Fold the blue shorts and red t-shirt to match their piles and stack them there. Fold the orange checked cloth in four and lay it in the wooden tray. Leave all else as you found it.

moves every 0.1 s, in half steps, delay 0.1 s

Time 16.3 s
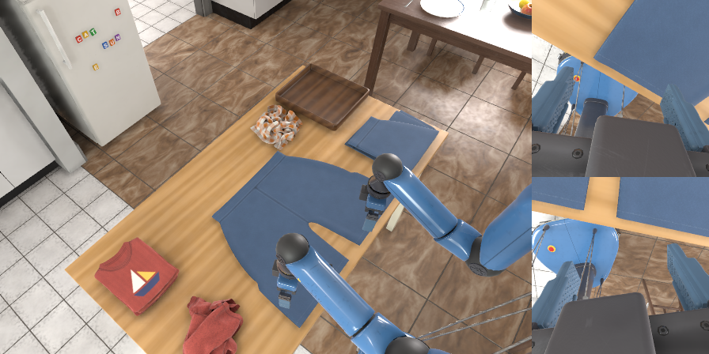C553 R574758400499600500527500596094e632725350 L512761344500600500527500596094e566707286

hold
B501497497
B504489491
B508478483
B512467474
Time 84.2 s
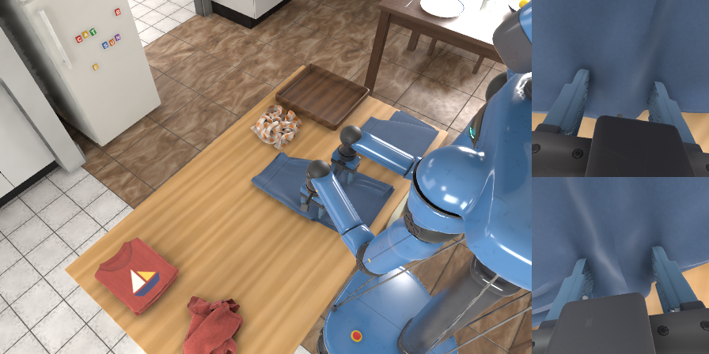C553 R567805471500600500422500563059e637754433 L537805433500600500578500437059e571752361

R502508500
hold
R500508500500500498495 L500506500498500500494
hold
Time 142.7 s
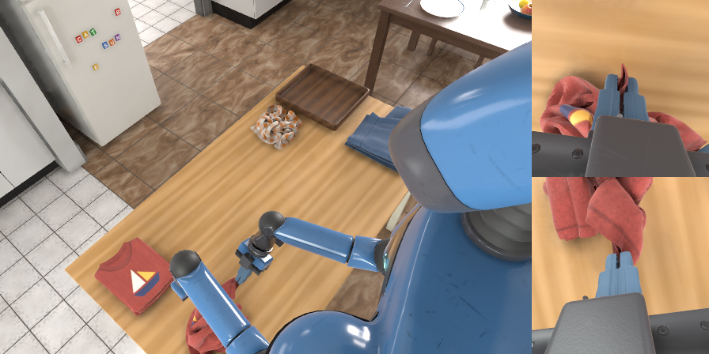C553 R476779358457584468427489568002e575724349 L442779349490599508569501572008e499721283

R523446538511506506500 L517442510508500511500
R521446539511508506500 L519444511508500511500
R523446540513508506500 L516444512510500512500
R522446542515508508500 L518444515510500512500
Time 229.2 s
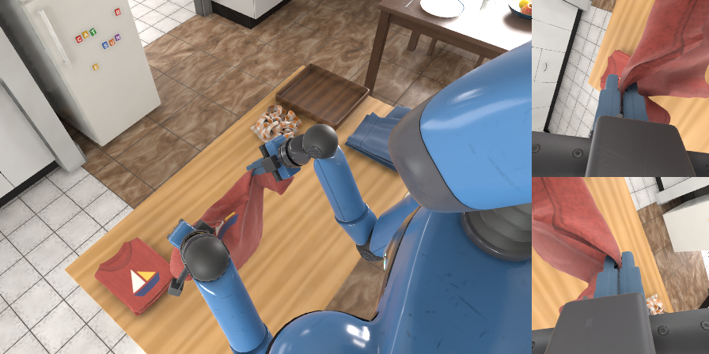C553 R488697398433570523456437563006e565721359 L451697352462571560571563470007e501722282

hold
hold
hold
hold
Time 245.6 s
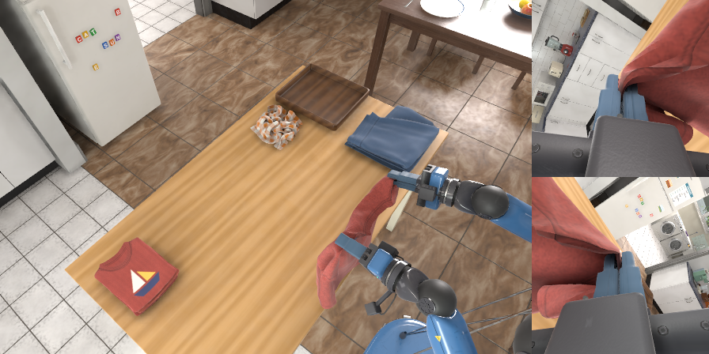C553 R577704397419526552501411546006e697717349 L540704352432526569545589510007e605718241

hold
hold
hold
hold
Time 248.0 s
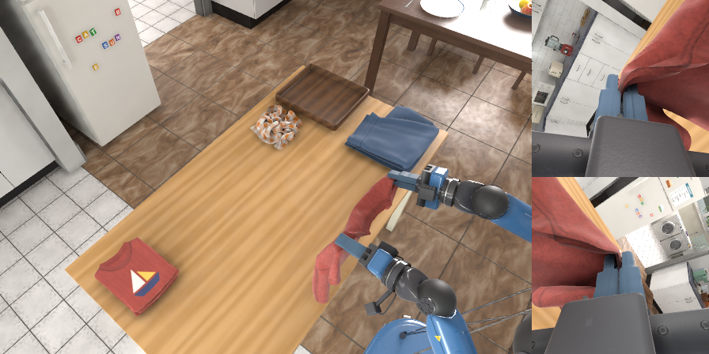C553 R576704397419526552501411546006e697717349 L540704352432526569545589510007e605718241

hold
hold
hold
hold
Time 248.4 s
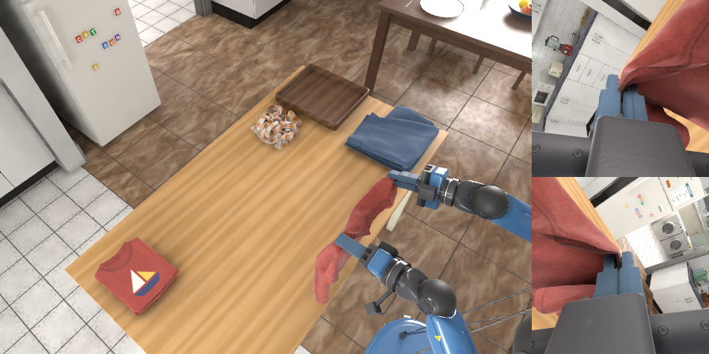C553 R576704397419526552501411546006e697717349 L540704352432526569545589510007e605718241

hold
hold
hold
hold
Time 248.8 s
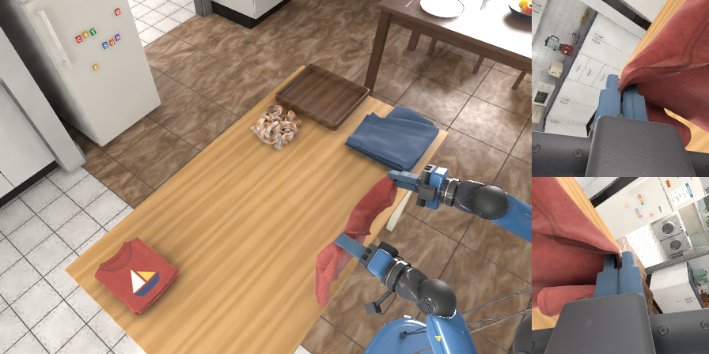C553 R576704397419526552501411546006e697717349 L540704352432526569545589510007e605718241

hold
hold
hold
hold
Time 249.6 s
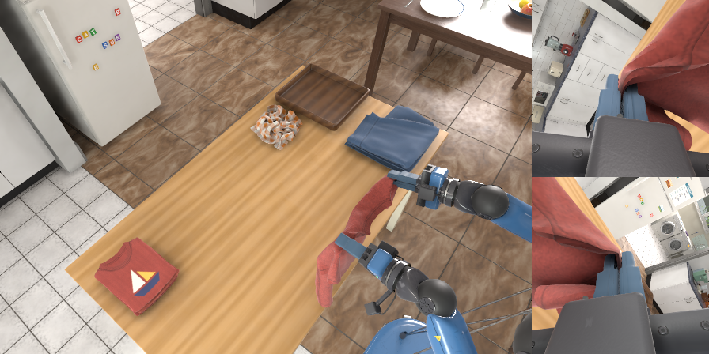C553 R576704397419526552501411546006e697717349 L540704352432526569545589510007e605718241

hold
hold
hold
hold
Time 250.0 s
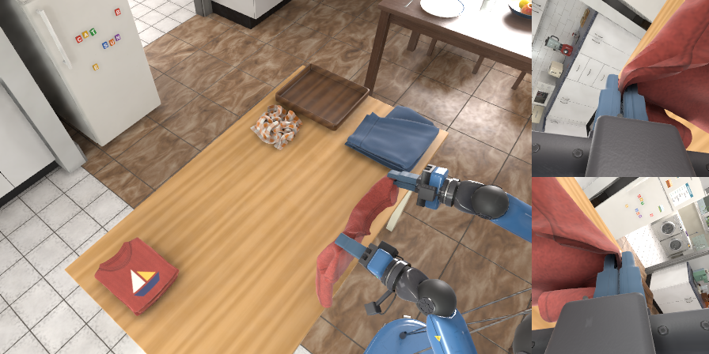C553 R577704397419526552501411546006e697717349 L540704352432526569545589510007e605718241

hold
hold
hold
hold
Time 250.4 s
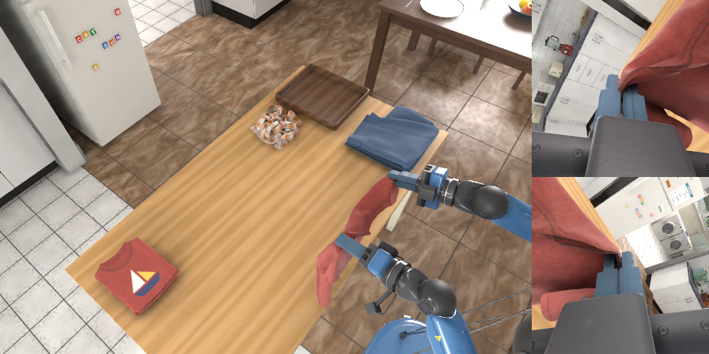C553 R577704397419526552501411546006e697717349 L540704352432526569545589510007e605718241

hold
hold
hold
hold
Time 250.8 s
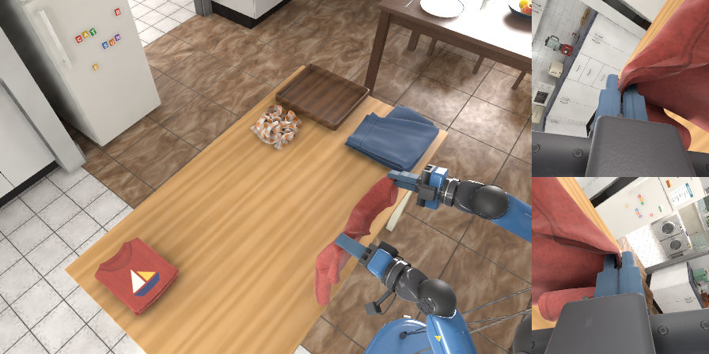C553 R576704397419526552501411546006e697717349 L540704352432526569545589510007e605718241

hold
hold
hold
hold
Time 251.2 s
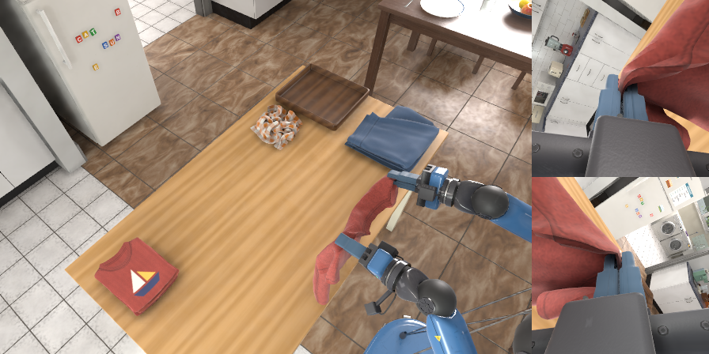C553 R576704397419526552501411546006e697717349 L540704352432526569545589510007e605718241

hold
hold
hold
hold
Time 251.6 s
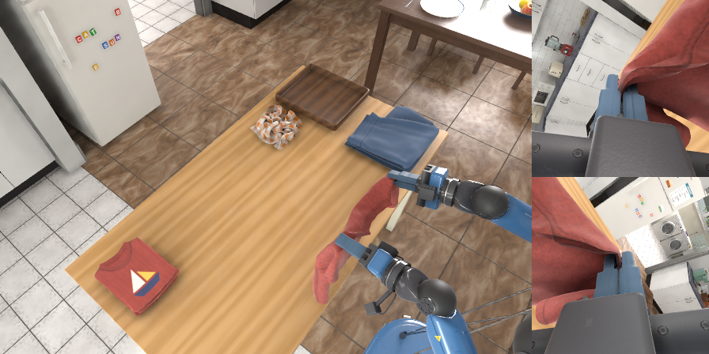C553 R576704397419526552501411546006e697717349 L540704352432526569545589510007e605718241

hold
hold
hold
hold
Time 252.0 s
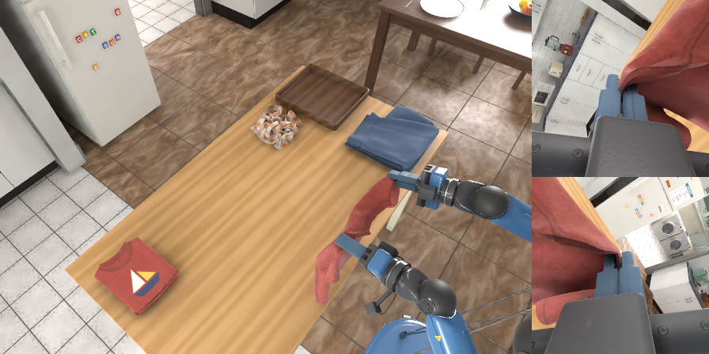C553 R577704397419526552501411546006e697717349 L540704352432526569545589510007e605718241

hold
hold
hold
hold
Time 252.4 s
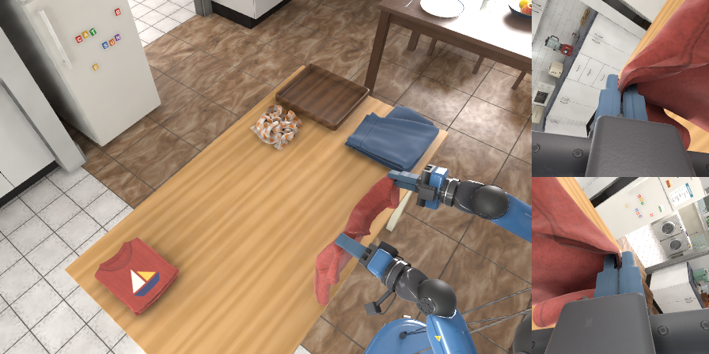C553 R576704397419526552501411546006e697717349 L540704352432526569545589510007e605718241

hold
hold
hold
hold
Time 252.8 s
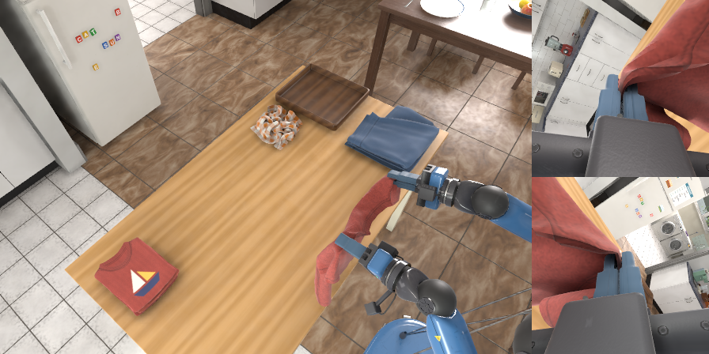C553 R577704397419526552501411546006e697717349 L540704352432526569545589510007e605718241

hold
hold
hold
hold
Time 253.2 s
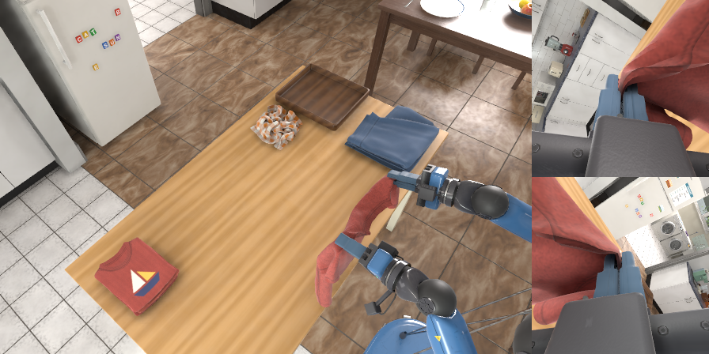C553 R577704397419526552501411546006e697717349 L540704352432526569545589510007e605718241

hold
hold
hold
hold
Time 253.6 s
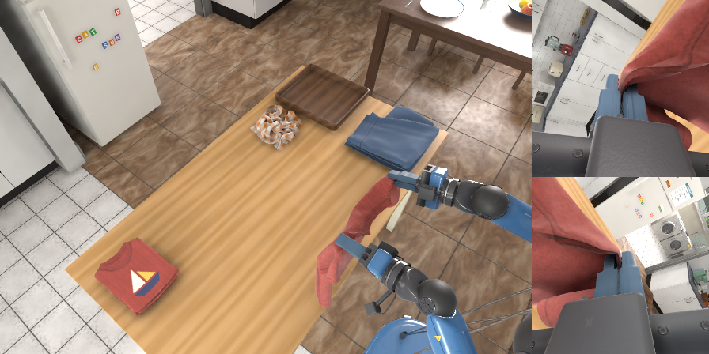C553 R576704397419526552501411546006e697717349 L540704352432526569545589510007e605718241

hold
hold
hold
hold
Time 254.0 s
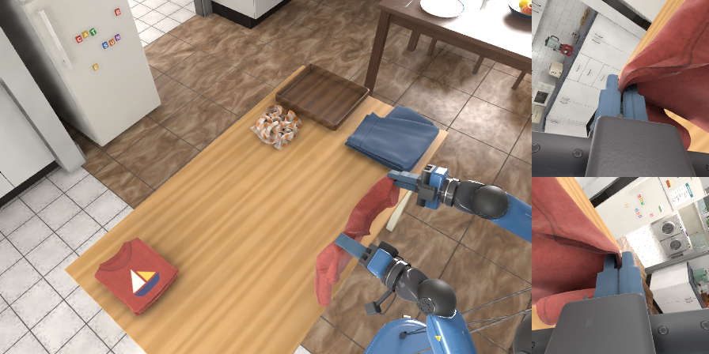C553 R577704397419526552501411546006e697717349 L540704352432526569545589510007e605718241

hold
hold
hold
hold
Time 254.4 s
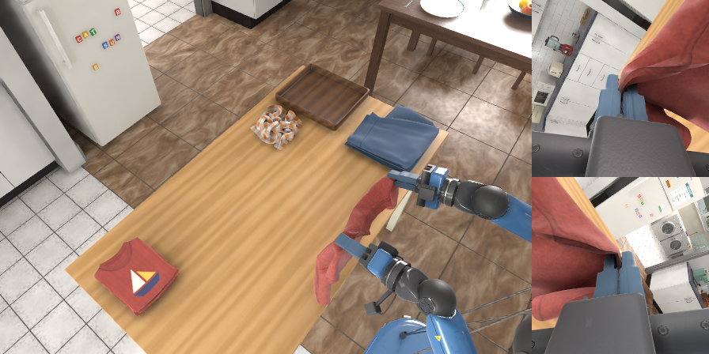C553 R576704397419526552501411546006e697717349 L540704352432526569545589510007e605718241

hold
hold
hold
B493500500
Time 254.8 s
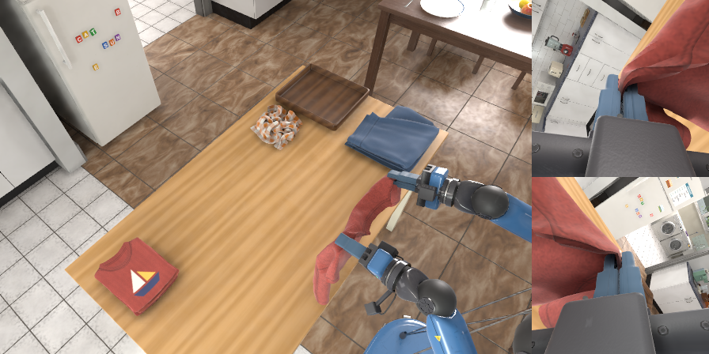C553 R577704397419526552501411546006e697717349 L540704352432526569545589510007e605718241

B480500500
L505496497502500502500 B471500499
B473500499
B484500500
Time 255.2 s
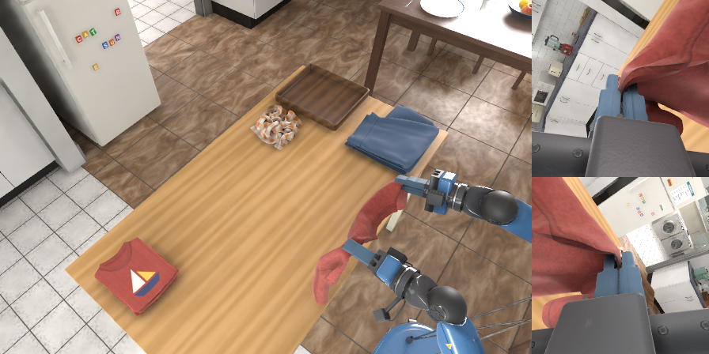C553 R583705393419526552501411546006e703717345 L546705347432526569544589510007e611718237

L500500500
hold
hold
hold
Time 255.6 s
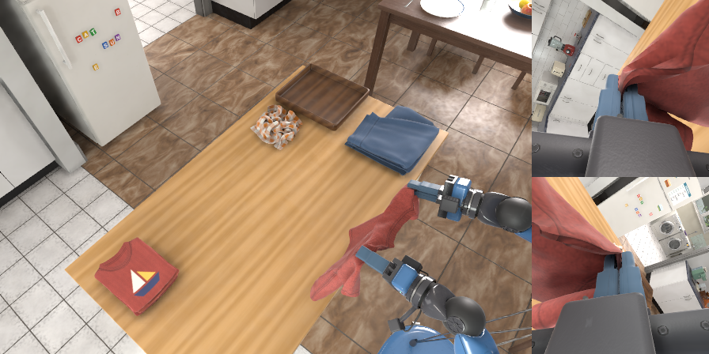C553 R586704390419526552501411546006e707717342 L549704344432525569544589511007e614717233

hold
hold
hold
hold
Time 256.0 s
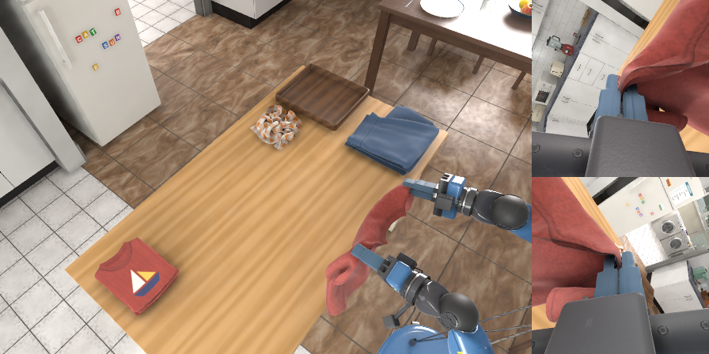C553 R586704390419526552501411546006e706717342 L549704345432525569544589511007e614718234

hold
hold
hold
hold
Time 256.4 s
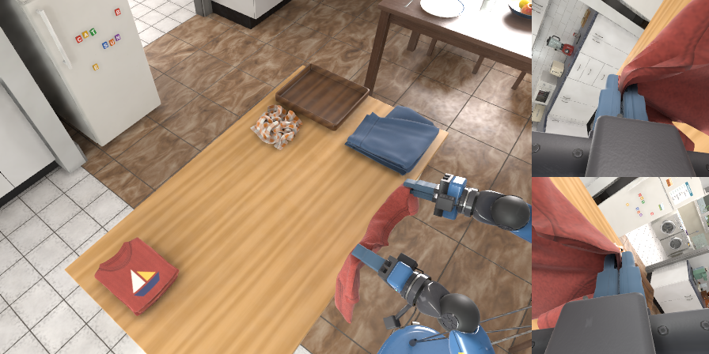C553 R585705391419526552501411546006e706717342 L548704345432525569544589510007e614718234

hold
hold
hold
hold
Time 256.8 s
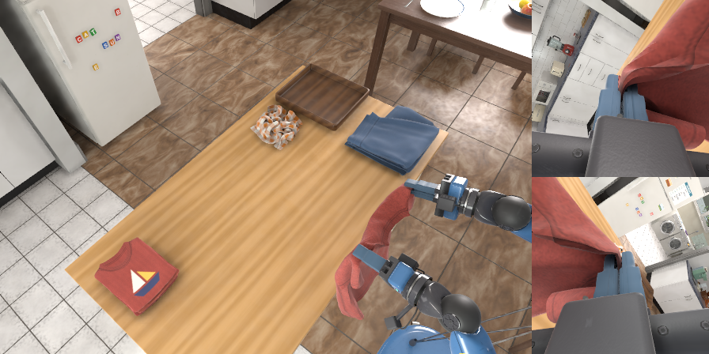C553 R586704390419526552501411546006e706717342 L549704344432525569544589511007e614718234

hold
hold
hold
hold
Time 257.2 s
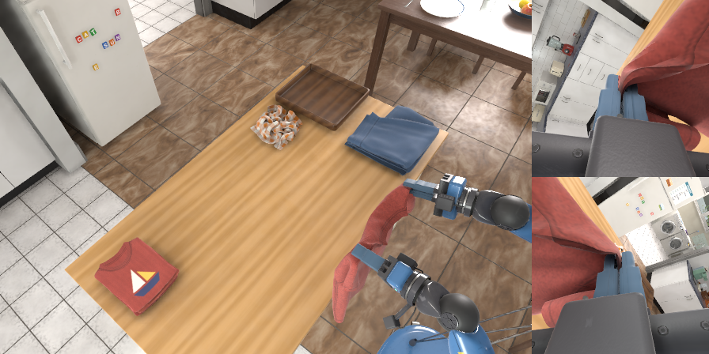C553 R585705391419526552501411546006e706717342 L548704345432525569544589511007e614718234

hold
hold
hold
hold
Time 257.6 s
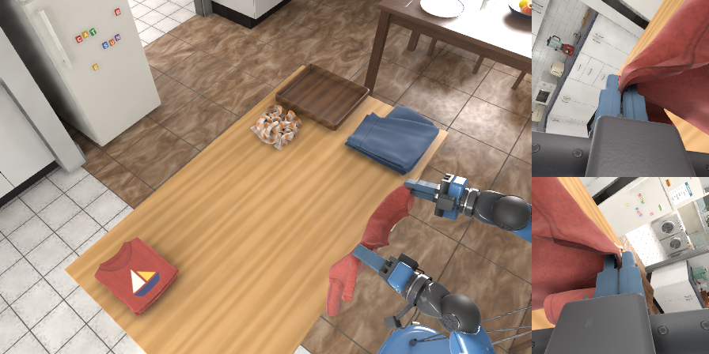C553 R586704390419526552501411546006e706717342 L549704345432525569544589511007e614718234

R495506505498500498500 L495506505498500498500
R490512511499498496500 L489512508496502497500
R482518514497496493500 L482518514495504495500
R477522517495496491500 L477524519491504493500
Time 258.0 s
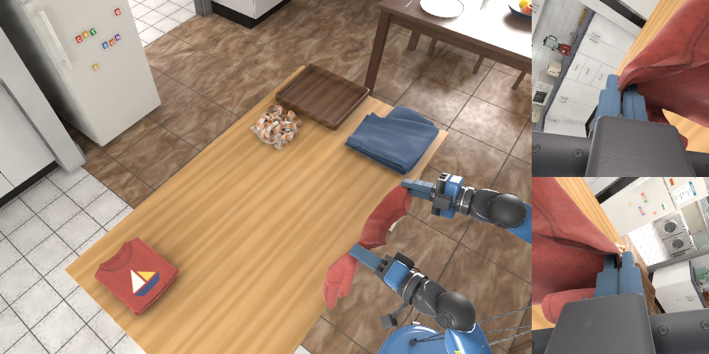C553 R584706392419528551498412547006e704718341 L547706346433528569546589508007e614718236

R477526521495496489500 L477526521489502492500
R477526521496496487500 L475528521489502494500
R475526521496496487500 L475526521489504494500
R477526519495496489500 L477526519489504492500
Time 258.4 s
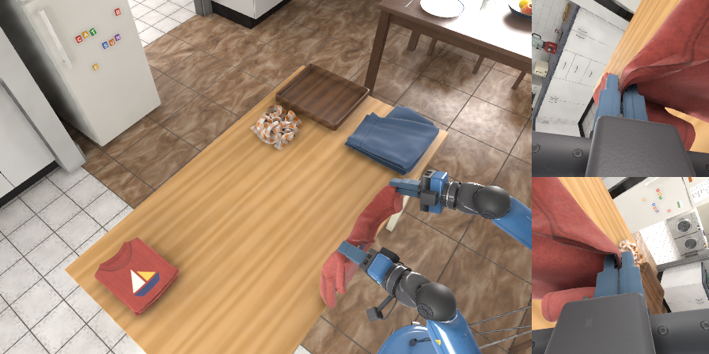C553 R578712396420537547490414550006e695721341 L541712351437537568550587500007e614721244

R477526517496494487500 L477526517489504492500
R477526517494494487500 L477528517489506492500
R477526519494496487500 L477528519489506492500
R477528519494496487500 L477526519487504490500
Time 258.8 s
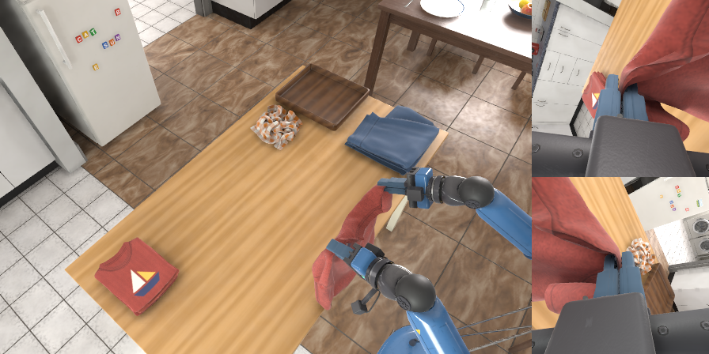C553 R573718401422546542479417553006e686723343 L536718355442546567555583491007e611723253

R477528519494496485500 L477526519487504490500
R477528519494496485500 L477528517489504490500
R479528519494496487500 L477528517487504490500
R479528517494496487500 L477528517487504490500
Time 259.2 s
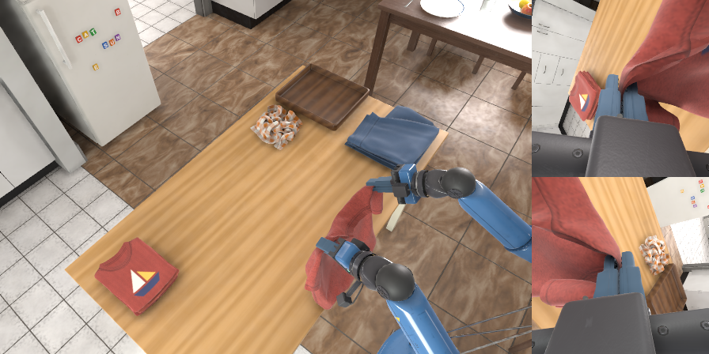C553 R568725405427557538469423556006e676725348 L531725359448556564560577481007e606725262

R477528517494496485500 L479526517487504490500
R477526519494496485500 L479526517487504490500
R479526519494496485500 L477528519487504490500
R479526517494496485500 L477528519489504490500
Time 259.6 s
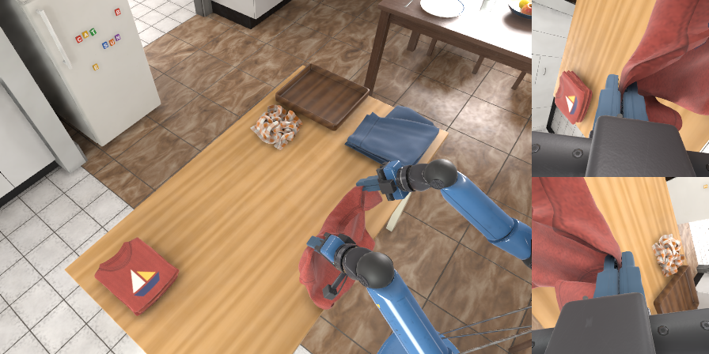C553 R563731409432566532459429558006e667725353 L526731363454566560565570472007e599725270

R477526517494496487500 L477526517489504492500
R477526517494496487500 L477526517487504492500
R479526517494496487500 L477524517487504490500
R479526519494496487500 L479524517487504490500
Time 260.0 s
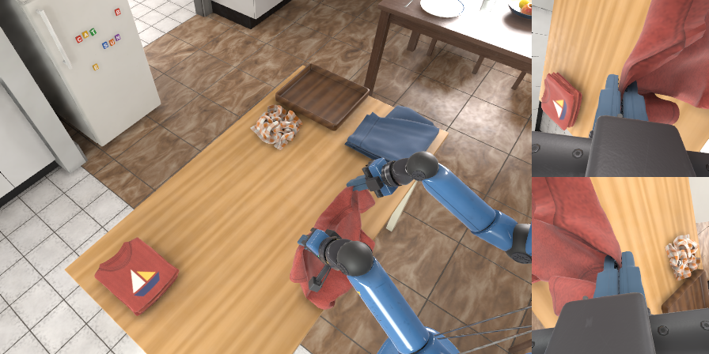C553 R558737413439574527450437560006e658724358 L521737368461574554569563464007e593724278

R477526519494496485500 L479526517487502490500
R477524517494498485500 L477526519487502490500
R479524517494498487500 L477526519489504490500
R479526517492496487500 L477526517489504490500
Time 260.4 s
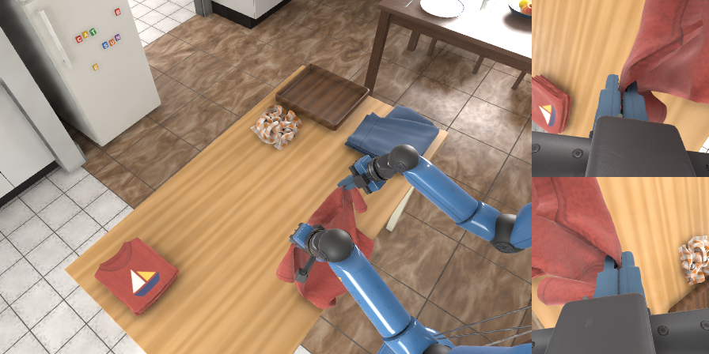C553 R553744417447582522442446561006e649721364 L516743372468582548572554456007e585721286

R477524517492496485500 L478524515487502492500
R479522517494498487500 L480522515487502492500
R484518514495498489500 L484520514491502493500
R489514508497498492500 L488514510495502495500
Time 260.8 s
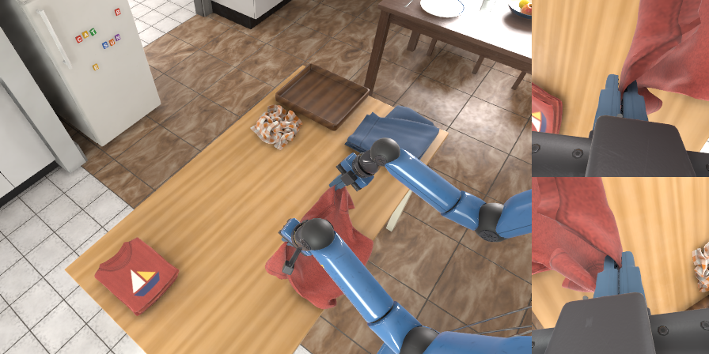C553 R548749421455588515436456563006e640718370 L511749376475588541575544450007e578718294

R495506503 L495504503496502497500
hold
L502498498
hold
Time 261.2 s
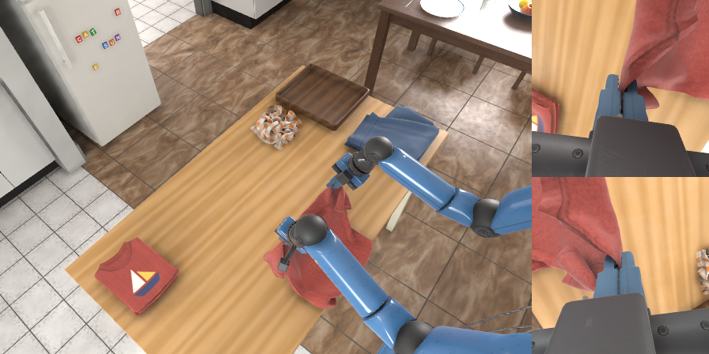C553 R546751422457589514434458563006e637716372 L509750377477589539575542449007e576716296

hold
hold
hold
hold
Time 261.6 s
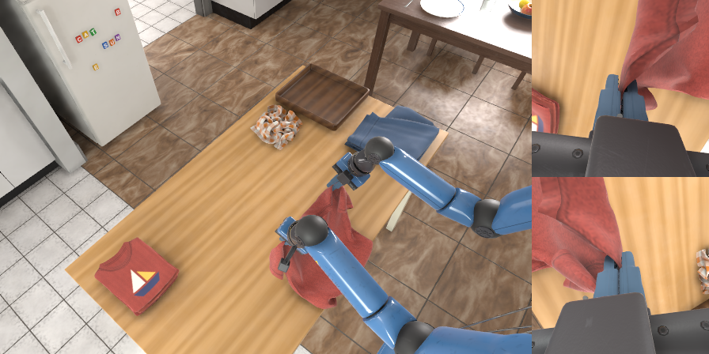C553 R547751422457589515434458563006e637716372 L510751376477589539575542449007e576716296

hold
hold
hold
hold
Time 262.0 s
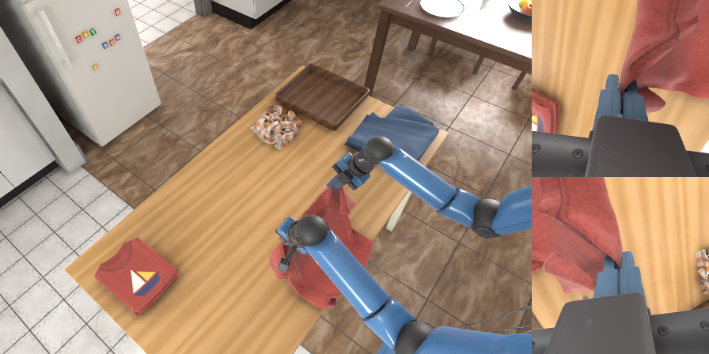C553 R547751422457589515434458562006e637716372 L510751376477589539575542449007e576716296

hold
hold
hold
hold
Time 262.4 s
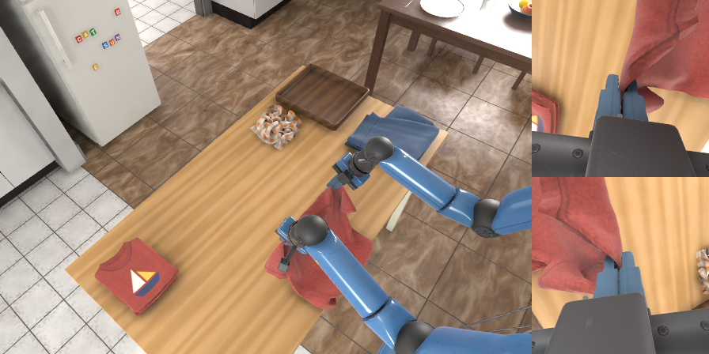C553 R547751422457589514434458563006e637716372 L510751376477589539575542449007e576716296

hold
hold
hold
hold
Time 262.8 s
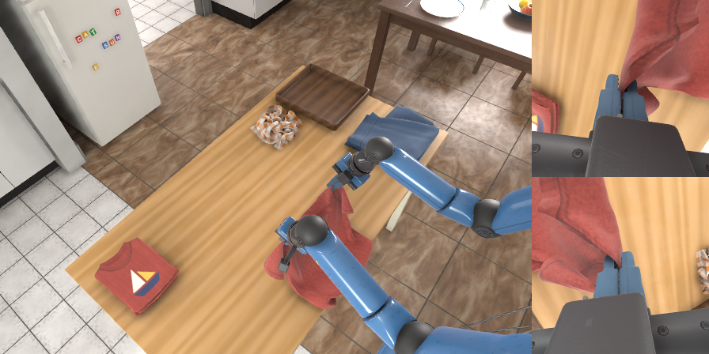C553 R547751422457589515434458563006e637716372 L510751376477589539575542449007e576716296

hold
hold
hold
hold
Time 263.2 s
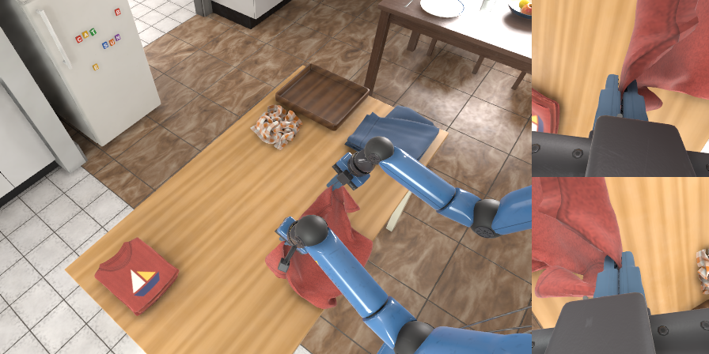C553 R547751422457589514434458563006e637716372 L510751376477589539575542449007e576716296

hold
hold
hold
hold
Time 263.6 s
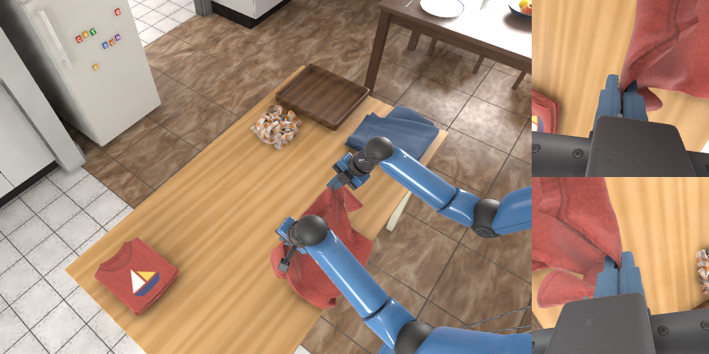C553 R547751422457589515434458563006e637716372 L510751376477589539575542449007e576716296

hold
hold
hold
hold
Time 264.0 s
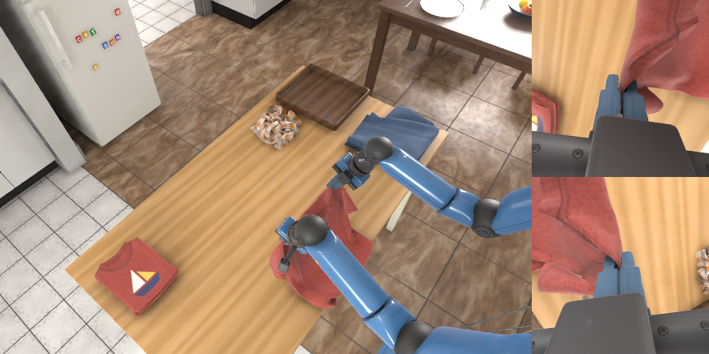C553 R547751422457589515434458562006e637716372 L510751376477589539575542449007e576716296

hold
hold
hold
hold
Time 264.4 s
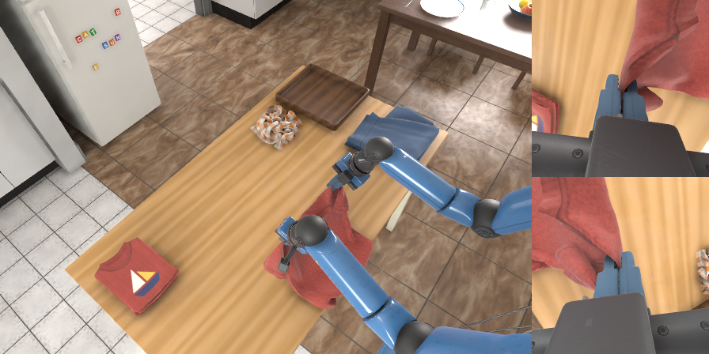C553 R547751422457589515434458563006e637716372 L510751376477589539575542449007e576716296

hold
hold
hold
hold
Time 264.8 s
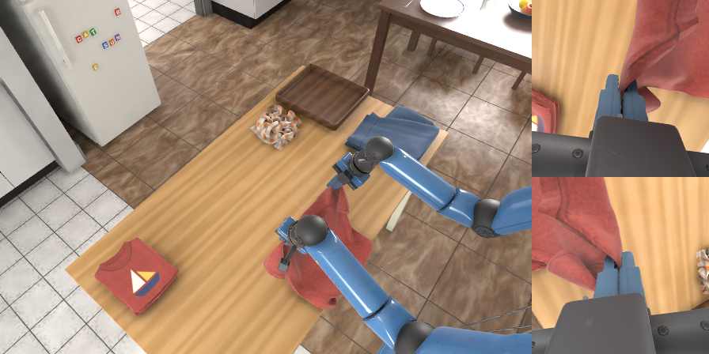C553 R547751422457589515434458562006e637716372 L510751376477589539575542449007e576716296

hold
hold
hold
hold
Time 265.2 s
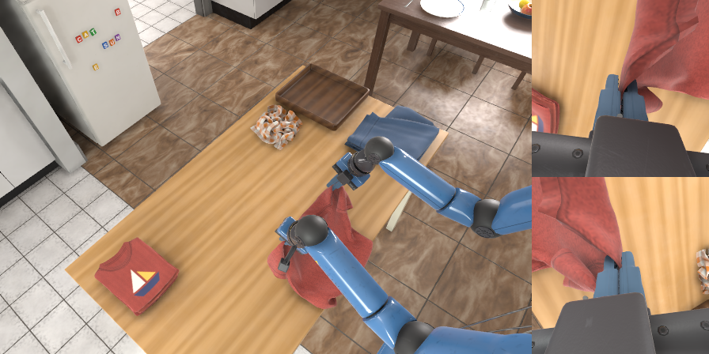C553 R547751422457589515434458562006e637716372 L510751376477589539575542449007e576716296

hold
hold
hold
hold
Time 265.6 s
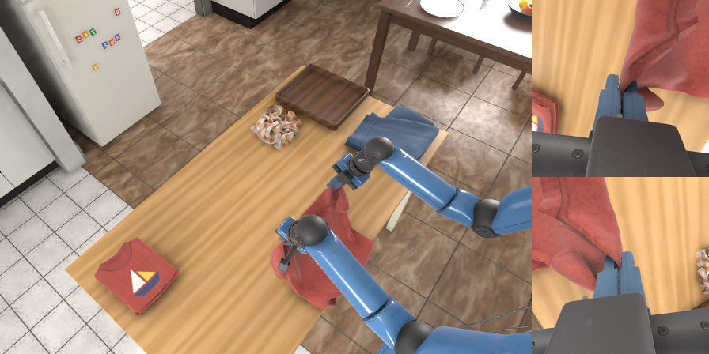C553 R547751422457589515434458562006e637716372 L510751376477589539575542449007e576716296

hold
R502500498
R503500496 L503498496 B501500500
R505500497 L505498495 B502500500
